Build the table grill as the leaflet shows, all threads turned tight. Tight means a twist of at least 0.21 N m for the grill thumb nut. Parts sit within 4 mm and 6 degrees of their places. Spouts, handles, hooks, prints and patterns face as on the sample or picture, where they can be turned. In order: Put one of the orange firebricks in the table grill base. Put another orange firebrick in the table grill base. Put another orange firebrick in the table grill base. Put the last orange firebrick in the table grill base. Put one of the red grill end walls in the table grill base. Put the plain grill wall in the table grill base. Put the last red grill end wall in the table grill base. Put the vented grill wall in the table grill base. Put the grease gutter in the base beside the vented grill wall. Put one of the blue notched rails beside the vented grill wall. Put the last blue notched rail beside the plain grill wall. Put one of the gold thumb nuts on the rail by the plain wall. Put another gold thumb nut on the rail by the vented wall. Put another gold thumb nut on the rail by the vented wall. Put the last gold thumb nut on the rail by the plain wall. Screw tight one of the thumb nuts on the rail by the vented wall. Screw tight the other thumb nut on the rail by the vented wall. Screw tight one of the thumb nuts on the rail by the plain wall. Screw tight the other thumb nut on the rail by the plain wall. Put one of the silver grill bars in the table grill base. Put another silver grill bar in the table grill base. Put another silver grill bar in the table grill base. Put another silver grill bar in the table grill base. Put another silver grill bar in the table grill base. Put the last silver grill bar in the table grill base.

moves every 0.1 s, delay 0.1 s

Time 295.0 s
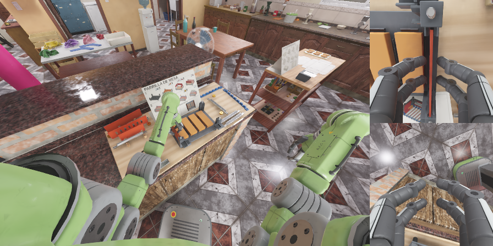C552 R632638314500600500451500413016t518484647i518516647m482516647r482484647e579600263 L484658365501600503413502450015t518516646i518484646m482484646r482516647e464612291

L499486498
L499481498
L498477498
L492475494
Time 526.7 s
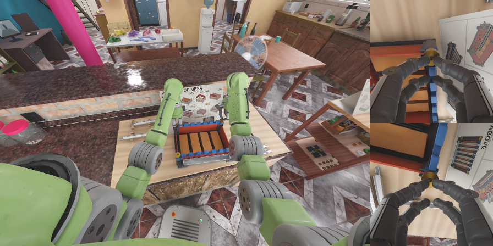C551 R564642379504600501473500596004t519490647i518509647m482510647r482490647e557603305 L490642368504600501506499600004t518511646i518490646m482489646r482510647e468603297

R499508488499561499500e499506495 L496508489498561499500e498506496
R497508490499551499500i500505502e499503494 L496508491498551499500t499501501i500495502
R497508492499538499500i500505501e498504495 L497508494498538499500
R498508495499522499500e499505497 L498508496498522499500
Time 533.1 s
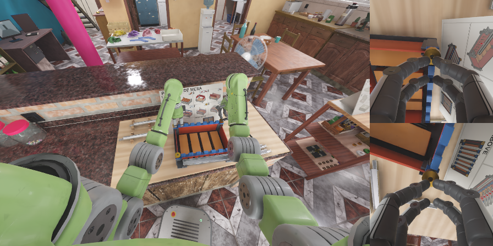C551 R564643380505600502463500593003t518491646i518510646m482510647r482490647e556606307 L491643368504600501494499600002t518508646i518490646m482489646r482510647e467604298

R499508487499563500500t502494502 L496508489499564499500e497501494
R497508488499561500500 L493509490499562499500t499506502
R496508490499552499500i500504502 L492509493498551499500t499506502
R494508493499539499500i500504503 L493509496498538500500
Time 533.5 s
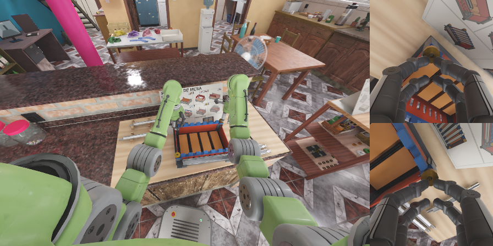C551 R564643376504600499546499589005t518489646i518511646m482510647r482490647e556608306 L489643364503600498572499569004t518510646i518490646m482489646r482510647e466604296

R495508496499522499500 L495509498498522500500
Re499494496 Lt500505502
Rt500496502 Li500494503
Lt500504502
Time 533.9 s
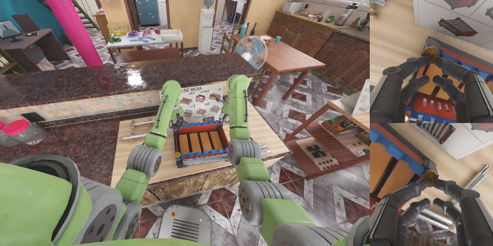C551 R563643375504600498567499574006t519488647i518511647m482510647r482490647e556608304 L488643364502600497587499549005t518511646i518490646m482489646r482510647e466605296

R498507498t500494502i500507502m500503500r500497500 L498508500t500508502i500491503m500497500r500503500
R499503499t499487502i500514502m500509500r500491500 L498503500t500514502i500483502m500491500r500509500
R499499499498500500500t499480501i500520501m500513500r500487500 L499498500498497500500t500521501i500477501m500488500r500513500
R499498499498497500500t499480500i500521500 L502497502499479500500t501515500i500475501
R500497499500493500500t500495499i500506499 L504497503500459500500t501501499i500484500r500506500
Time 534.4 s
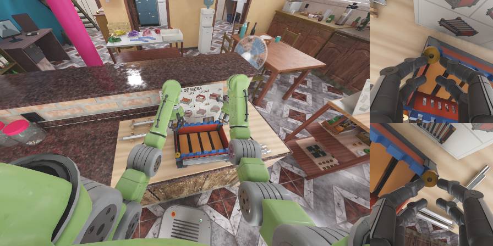C552 R563643374503600497567500574027t519478648i518521648m482517647r482483647e556606303 L488643363502600496586500550027t518524648i518481647m482482646r482518647e466604295

R500497498501486500500t500505499i500497499e500501500 L505497504501447500500t500495499i500502499e500487500
R501497499501482500500i500494499 L505498505501442500500t500495499i500509499
R501498500500480500500 L503499507501440500500
R502500502500479501500t500502500 L501500509500440500500t500499500i500505500
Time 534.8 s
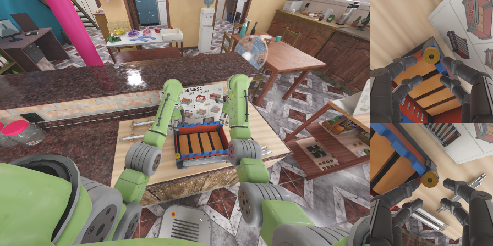C552 R563643373504600497556500583037t518474647i518527647m482523647r482477647e556606302 L490643364504600498544500590040t518525647i518469647m482477647r482523647e467599293

R501500503500479501500 L499500510500440501500t500499500e501493506
R501500503500479501500e501499502 L497500510500440501500e501496506
R500500502500479500500 L494501507500440500500e500499506
R500499501501479500500e500500502 L492500505500440500500e499498505
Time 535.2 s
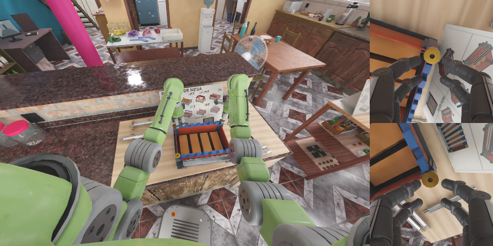C552 R564643375503600498528501596032t518476647i518524646m482524647r482477647e556606303 L490643369503600501460500592032t518524647i518476647m482477647r482524647e467596295

R499499500501479501500 L491499503500440500500e499499505
R499499500500479501500e501501501 L490499502500440500500e499499505
R499500501500479501500 L490500500499439500500e498500504
R499500502500479501500 L490500498499439500500e498501503
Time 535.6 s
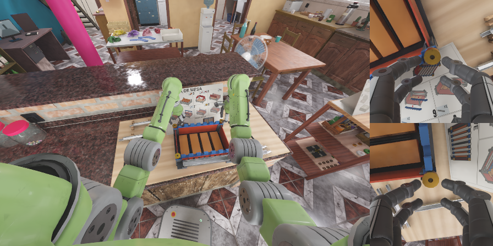C552 R564643377503600500494500600032t518477647i518524646m482524647r482477647e557605303 L486643372501600503402500518031t518524647i518476647m482477647r482524647e466595296

R499499503500480500500 L491499496499440500500e498502500
R499499502500480500500 L492500494500440500500e498503499
R498499501500479501500e500498502 L493500491500440500500e497503497
R498499500500479501500 L494499490500439499500e497502497
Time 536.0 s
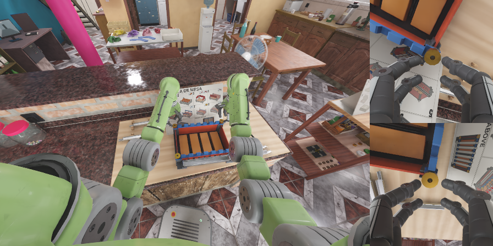C552 R563643378502600500464500593032t518477647i518524646m482524647r482477647e557604304 L483643370499600501423500436031t518524647i518476647m482477647r482524647e465596296

R498499500500479500500 L496500489499439499500e498504497
R498499501500479500500 L498499490500440499500e499506497
R498500501499479501500e501498503 L500501490500440499500e500506496
R498499501499480501500 L503500490500440499500e500505496
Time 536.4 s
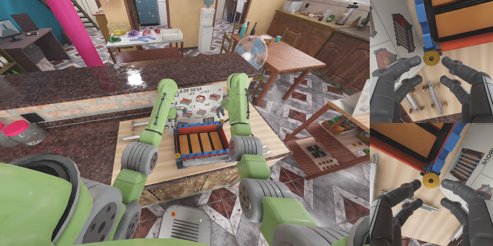C552 R563643379501600501438500578032t518477647i518524646m482524647r482477647e557603305 L481643367499600500500500400031t518524647i518476647m482477647r482524647e464598293

R498499500500484500500 L505500490500442500500e501505497
R498499499500489500500 L505499492500448500500e502504498
R499500498500494500500 L503499495500467500500e501502500
hold
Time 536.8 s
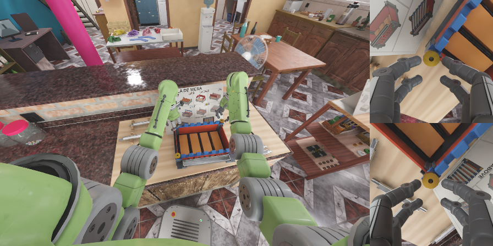C552 R562642380500600500422500562032t518477647i518524646m482524647r482477647e556601305 L482643364500600500567500426031t518524647i518476647m482477647r482524647e464599291

L500500499500498500500
hold
hold
R500499498
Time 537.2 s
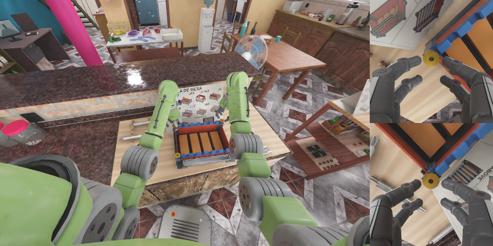C552 R562643380500600500420500560032t518477647i518524646m482524647r482477647e556601306 L483643363500600500580500440031t518524647i518476647m482477647r482524647e464599291

hold
R500503497 L500503498
R500507497 L499506498
R500509498 L499508498
R500507499e500498499 L499508498
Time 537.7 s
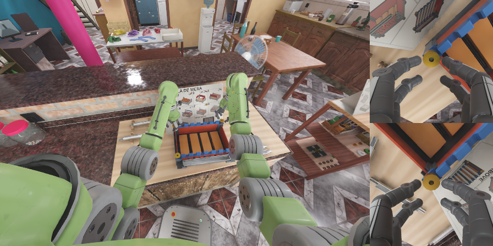C552 R562644380500600500420500560032t518477647i518524646m482524647r482477647e556603305 L483644363500600500580500440031t518524647i518476647m482477647r482524647e464600290

L500505499
hold
hold
R500499498
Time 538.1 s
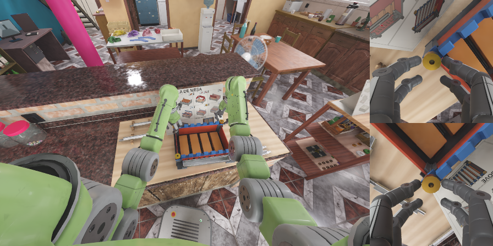C552 R562648380500600500420500560032t518477647i518524646m482524647r482477647e556604305 L483648363500600500580500440031t518524647i518476647m482477647r482524647e464603290

Rt500504500i500498500m500497500r500503500 Lt500497500i500503500m500503500r500497500
Rt500506500i500495500m500495500r500506500 Lt500495500i500505500m500505500r500495500
Rt500506500m500495500 Lt500495500i500505500r500495500
Rt500501500i500495500m500495500r500506500 Lt500499500i500505500m500505500r500495500
Ri500501500m500495500r500506500 Lt500501500i500501500m500505500r500495500
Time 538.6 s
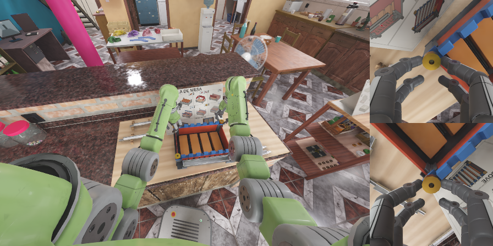C552 R562648380500600500420500560025t518480647i518521647m482520647r482481647e556604305 L483648363500600500580500440025t518520647i518479647m482481647r482520647e464603290

Rt500500499m500495500r500506500 Li500500499m500505500r500495500
Rm500494500r500506500 Lm500505500r500495500
Rm500494500r500506500 Lm500505500r500495500
Rm500494500r500506500 Lm500505500r500495500
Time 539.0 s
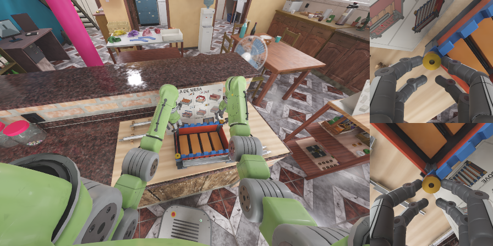C552 R562648380500600500420500560027t518479647i518522647m482514647r482488647e556604305 L483648363500600500580500440027t518522647i518479647m482486647r482514647e464603290

Ri500499500m500494500r500506500 Lm500505500r500495500
Rm500494500 Lm500505500r500494500
Rt500506498i500491497m500492496r500508496 Lm500505500r500494500
Rt500517494i500477491m500479488r500522487 Lt500493497i500509497m500508496r500492496
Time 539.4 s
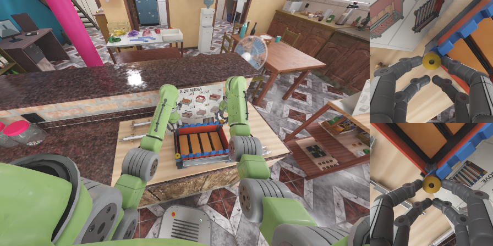C552 R562648380500600500420500560027t518480647i518522647m482508647r482493647e556604305 L483648363500600500580500440027t518522647i518479646m482491647r482509647e464603290

Rt500526488i500465482m500468477r500533476 Lt500481493i500524490m500522487r500478487
Rt500528486i500463480m500465475r500535474 Lt500473487i500536481m500534476r500467476
Ri500462479m500465475r500535474 Lt500472486i500538479m500535475r500465474
Rr500535475 Lr500466475
Lt500473487
R499498499500502500500 L499498499501501499500
R500498498500508500500 L498499499501508499500
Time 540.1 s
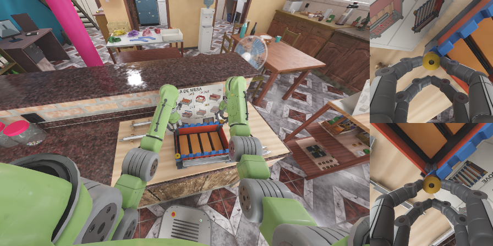C552 R562648380500600500420500560021t518482646i518519646m482505645r482496645e556604304 L483648363500600500580500440021t518518646i518481646m482495645r482505645e464603290

R501498497500514501500 L498499500500516500500
R502498496500519501500 L497498501500520500500
R502498496500521500500 L497498501500520500500
R501498496500521500500 L498499501501520500500
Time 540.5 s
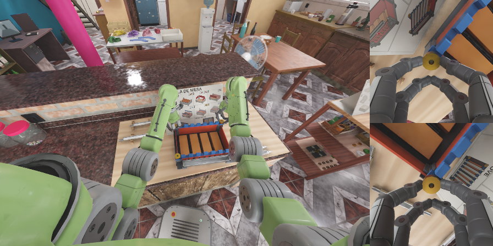C552 R562648379499600500431500572021t518482646i518519646m482505645r482496645e557605304 L482648364500600500568500427021t519518646i518481646m482495645r482505645e464603290

R501498496500521500500 L498499502501521500500
R501498496500521500500 L498498502500521500500
R501498496500521500500 L498498502500521500500
R501498496500521500500 L499499502500521500500
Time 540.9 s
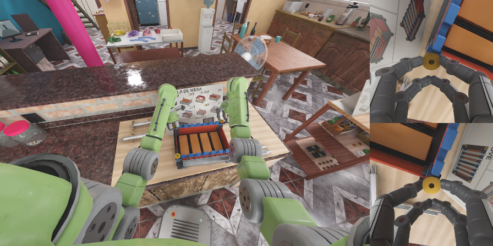C552 R563648378500600500455500589021t517482646i518519646m482505645r482496645e557606304 L481648365500600500544500410021t519518646i518481646m482495645r482505645e464605292

R500498496500519500500 L499499502501519500500
R500498497500512500500 L499498501501512500500
L500498500500506500500
L500499499500502500500
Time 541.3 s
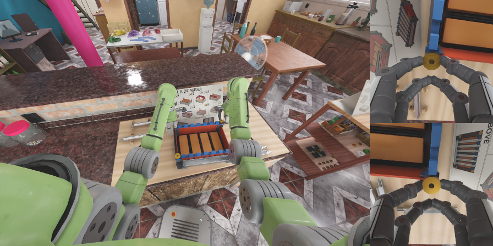C552 R563648377500600500477500597021t517482646i518519646m482505645r482496645e557608303 L481648366500600500521500402021t520518646i518481646m482495645r482505645e464606293

hold
Ri499463480
R500498499500503500500i499462480 Li501538480
R500498498500509500500i498462480 Li502538480
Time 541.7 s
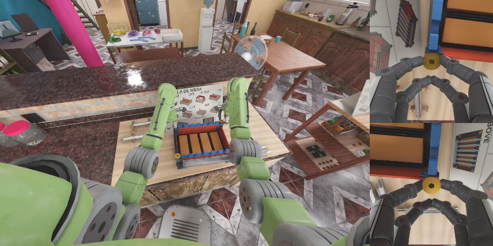C552 R563648377500600500477500597021t517482646i518519646m482505645r482496645e557608303 L481648366500600500521500402021t520518646i518481646m482495645r482505645e464606293

R500498497500515500500i498463480 Li502538480
R500498497500513500500i498462480 Li502538479
Ri498462480 Li502538479
Rt503528486i498462480 Li502538479
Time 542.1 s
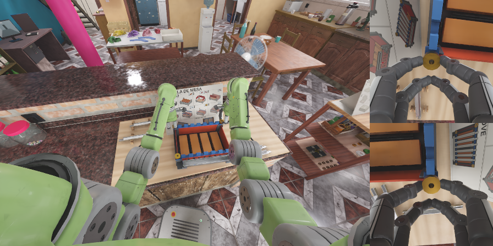C552 R563648377500600500490500600022t516482646i518519646m482505645r482496645e557608303 L481648366500600500521500402021t520518646i518481646m482495645r482505645e464606293

Ri498462480 Li502538479
Rt502522490i498470486m500473483r500528482 Lt498479491i502530486m500527483r500473483
Rt500508497i499489496m500490495r500510495 Lt499493498i501511497m500510496r500490496
Rt500499500i500500501m500501500r500499500 Lt500501500i500499500m500499500r500501500
Rt500499500i500501500r500499500 L500499499t500501500
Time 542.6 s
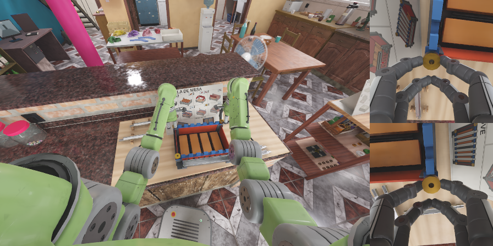C552 R563648377500600500491500600022t516481646i518520646m482506646r482496645e557608303 L481648366500600500521500402022t520519646i518481646m482495645r482505646e464606293

Rt500499500i500502500m500501500r500499500 Lt500501499i500499499m500499499r500501499
Rt500499499i500502499m500501499r500499499 Lt500501499i500499499m500498499r500501499
Rt501495500i500505500m500507500r500493500 Lt500505500i500495500m500493500r500507500
Rt502494499i500506500m500514500r500486500 Lt499507501i500493501m500487501r500513501
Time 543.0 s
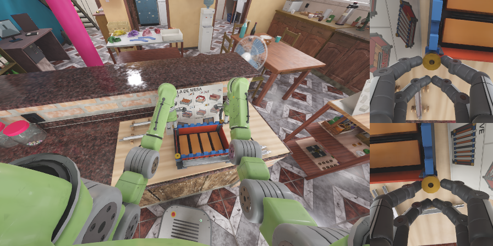C552 R563648377500600500493500600028t516478647i518522646m482508646r482493646e557608303 L481648366500600500520500402027t520522646i518478646m482492645r482507645e464606293

Rt502495500i500504500m500514501r500485501 Lt498505501i500495501m500486501r500514501
Rt501500500i500500501 Lt498500500i500499500m500490501r500510501
R500498498t501503500i500497500 L500498499t499497500i500503500
R500492498t500504500 L500492499t500496500i500504500
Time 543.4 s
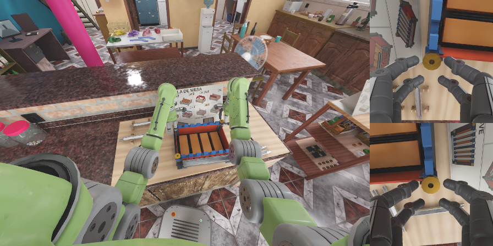C552 R563648377500600499493500600038t518473646i518527647m482522646r482479646e557608303 L481648366500600500520500402038t519527647i518473647m482479646r482521646e464606293

R500484498r500499500 L499484499
R503478496 L496479499t500499500r500501500
R509477491i500499500 L491478501
R521482482 L478482506
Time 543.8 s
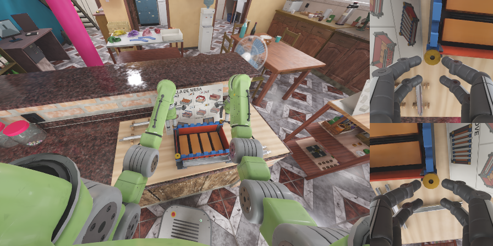C552 R563644376500600500493500600032t518477646i518524647m482523646r482477646e557605303 L481644366500600500520500402031t519523647i518476646m482477646r482523647e464602293

R533489472 L464488512
R541495466 L454496516
R543499463 L451502518500499500500
R543500461 L451510519
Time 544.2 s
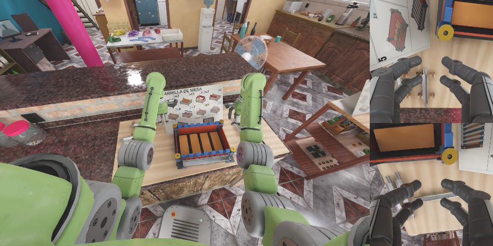C552 R576637367500600500493500600031t518477646i518524647m482523646r482477646e563603296 L467637371501600500520500402031t518523647i518477646m482477646r482523647e459598297

R542498460 L452516520e482503518
R542496459 L455523521501499501500
R542496458 L457527522
R541497458 L461533522
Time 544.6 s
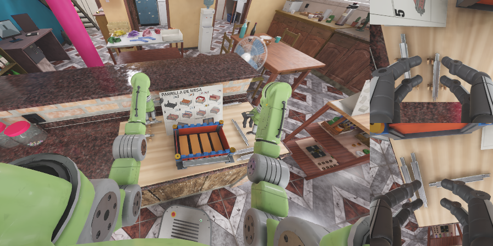C552 R594638351500600501493499600031t518477646i518524647m482523646r482477646e569603283 L447645380501600499521499402031t518523647i518477646m482477647r482523647e451600305

R541495459 L463533522
R541495458 L465536522501499501500
R541496458 L467536521
R540498458 L473534517
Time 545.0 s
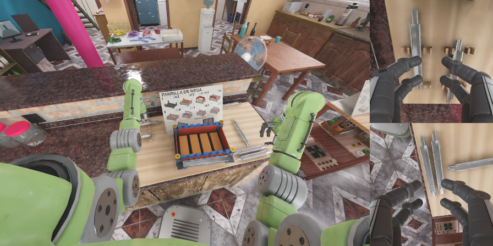C552 R609636336500600500493500600031t518477646i518524647m482523646r482477646e574601272 L433657388501600499521499402031t518523647i518477646m482477647r482523647e444603314

R540500459e509489481 L479529513e494502509
R535504464 L488519508e494502510
R528507471 L495510503
R518508481
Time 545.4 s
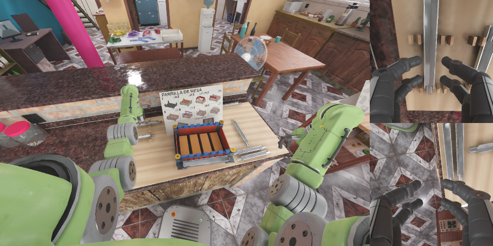C552 R627636318499600500493500600031t518477646i518524647m482523646r482477646e578598264 L422671396500600499522499403031t518523647i518477646m482477647r482523647e439603320

R508505491
R502503496
hold
L500500499
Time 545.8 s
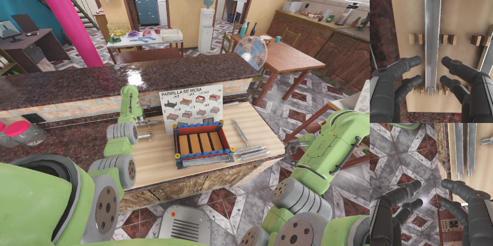C552 R631638313500600500493500600031t518477646i518524647m482523646r482477646e579599262 L422672396500600500522500403031t518523647i518477646m482477647r482523647e439603321

hold
hold
hold
L501505499t500498499i500503499m500503499r500497499
L501512499t500492498i500511497m500511497r500488497
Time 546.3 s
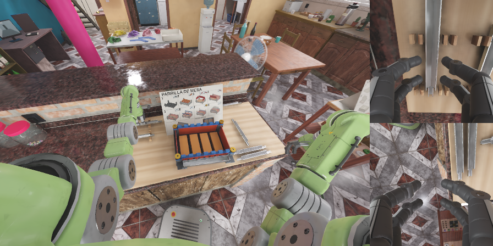C552 R631638313500600500493500600031t518477646i518524647m482523646r482477646e579599262 L422672396500600500522500403031t518523647i518477646m482477647r482523647e439603321

L501516498t500498499i500503499m500503499r500496499
L501514498t500492498i500511497m500511497r500489497
L500508499t500503502i500496502m500495502r500505502
Li500495502m500494502r500506502
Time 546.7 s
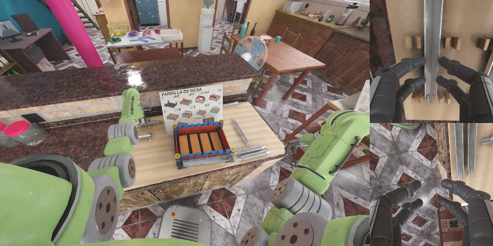C552 R631638313500600499493501600031t518477646i518524647m482523646r482477646e579599262 L422677396500600500522500403019t518518645i518483645m482484645r482516645e439604321

L500504498t500504501i500493502m500493502r500506502
Lm500496501r500504501
Li500499500m500499500r500501500
Lt500499500m500501500r500499500
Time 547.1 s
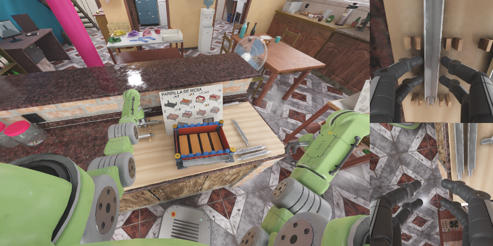C552 R631638313500600499493501600031t518477646i518524647m482523646r482477646e579599262 L422679396500600500522500403028t518522647i518478647m482478647r482522647e439604321

L500497497t500499500i500501500
hold
hold
hold
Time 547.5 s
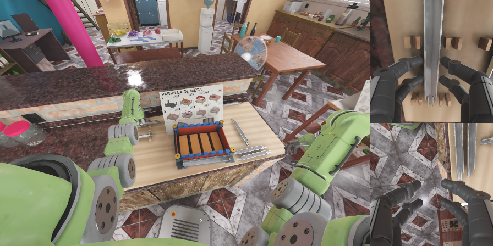C552 R631638313500600500493500600031t518477646i518524647m482523646r482477646e579599262 L422678396500600500522500403027t518521647i518478647m482478647r482522647e439605321

hold
Lt500495500i500505500m500505500r500494500
hold
Lt500495500i500505500m500505500r500494500
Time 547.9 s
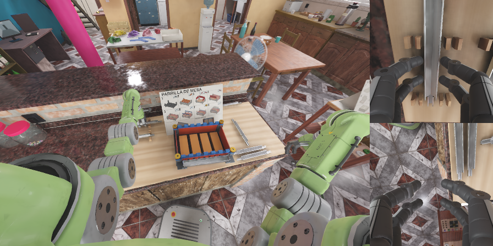C552 R631638313500600499493501600031t518477646i518524647m482523646r482477646e579599262 L422678396500600500522500403026t518521647i518479647m482479647r482521647e439604321

Lt500495499i500507498m500507498r500493498
Lt500485493i500522490m500522490r500478490
Lt500476488i500535481m500535481r500465480
Lt500473485i500538477m500538477r500461476
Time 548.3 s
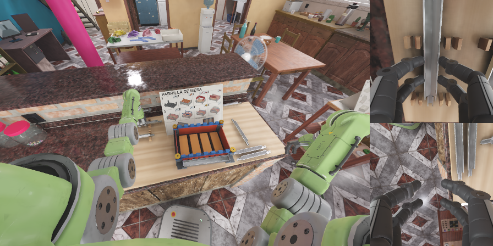C552 R631638313500600500493500600031t518477646i518524647m482523646r482477646e579599262 L422678396500600500522500403019t518517647i518482647m482482647r482517647e439605321

L500498499i500538478m500538478r500462477
Lt500474486r500463478
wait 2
L500491498
L500482498
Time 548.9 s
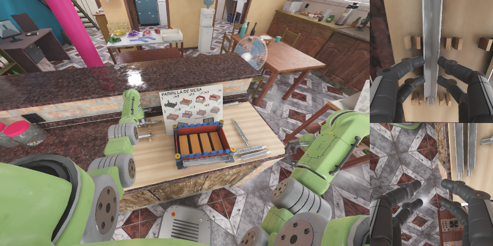C552 R631638313500600499493500600031t518477646i518524647m482523646r482477646e579599262 L422678396500600500522500403017t518516646i518483646m482483646r482516646e439604321

L500473497500502500500
L500467496500504500500
L500456497500508500500
L500448498499512499500
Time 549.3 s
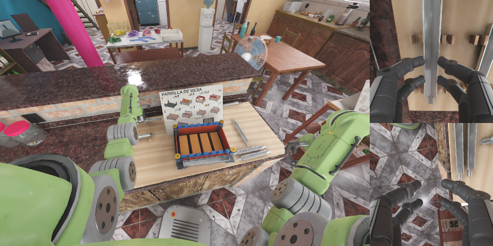C552 R631638313500600499493501600031t518477646i518524647m482523646r482477646e579599262 L422669395500600500519500402017t519516646i518483646m482483646r482516646e439603319

L500444498499514499500
L500444497499514500500
L503445494499516500500
L507447491499518500500
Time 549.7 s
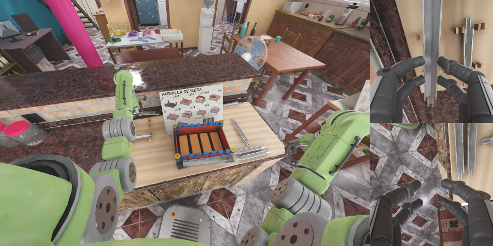C552 R631638313500600499493501600031t518477646i518524647m482523646r482477646e579599262 L422650395500600500504500400017t519516646i518483646m482483646r482516646e439594320

L514458484499519500500e507486494
Re501501501 L520472477499520499500e510495487
L528489471499520499500
L534501467499520499500
